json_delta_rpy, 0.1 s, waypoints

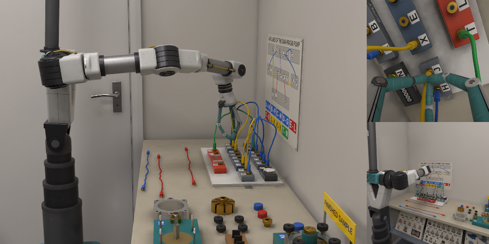R 720 56 77, 17 1 -99, -55 83 -8, 0, tips 0 -6 198, 4 3 197, -6 6 199. Base. Camera 351 -1933 583, 8 97 -21, 100 -8 0

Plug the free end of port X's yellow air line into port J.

{"arm": {"position": {"x": -0.8, "y": 0.2, "z": -1.4}, "rotation": {"roll": 0.0, "pitch": 0.3, "yaw": -0.2}, "grip": 0.22, "thumb": {"thumb_x": 0.0, "thumb_y": 25.5, "thumb_z": -11.5}, "index": {"index_x": -27.5, "index_y": -16.5, "index_z": -15.5}, "middle": {"middle_x": 32.5, "middle_y": -20.5, "middle_z": -18.5}}, "base": {"forward": 0.0, "left": 0.5, "turn_left": 0.0}}
